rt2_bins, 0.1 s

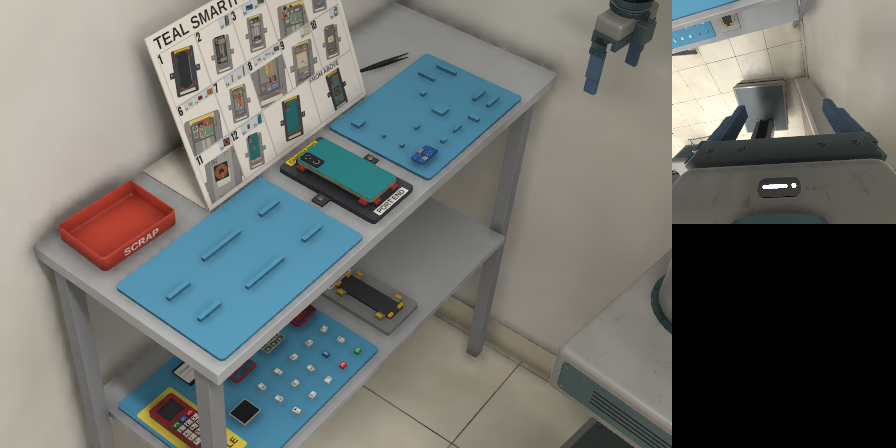R 415 -227 168, 0 0 -100, 0 -100 0, 110. Base. Camera -236 1109 1134, 50 -53 -69, -70 -71 4

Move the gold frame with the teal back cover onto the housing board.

0 128 128 128 128 128 128 0 133 128 128
